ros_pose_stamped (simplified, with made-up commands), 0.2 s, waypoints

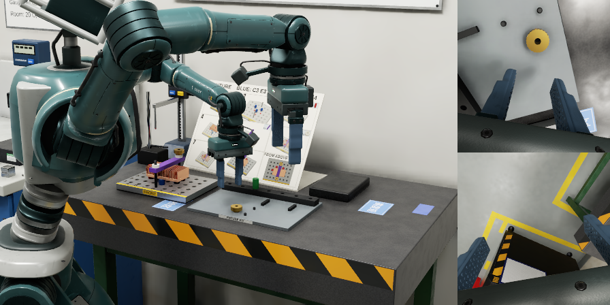R 411 -304 323, 0 0 -100, 0 100 0, 110. L 409 244 83, -1 0 -100, -95 -31 1, 41. Base. Camera 88 -1490 659, 17 95 -27, 98 -18 0
right_pose: {position: {x: 0.4107, y: -0.3044, z: 0.3227}, orientation: {x: 0.000, y: 1.000, z: 0.000, w: 0.000}}
right_gripper: {position: 0.1100}
left_pose: {position: {x: 0.4093, y: 0.2445, z: 0.0832}, orientation: {x: 0.809, y: -0.588, z: -0.005, w: 0.005}}
left_gripper: {position: 0.0412}
base: {forward: 0.0000, left: 0.0000, turn_left: 0.000}

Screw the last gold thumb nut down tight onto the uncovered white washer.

right_pose: {position: {x: 0.4108, y: -0.3044, z: 0.3225}, orientation: {x: 0.000, y: 1.000, z: 0.000, w: 0.000}}
left_pose: {position: {x: 0.4202, y: 0.2183, z: 0.0637}, orientation: {x: 0.860, y: -0.510, z: -0.002, w: 0.004}}
base: {forward: -0.0002, left: 0.0000, turn_left: 0.000}
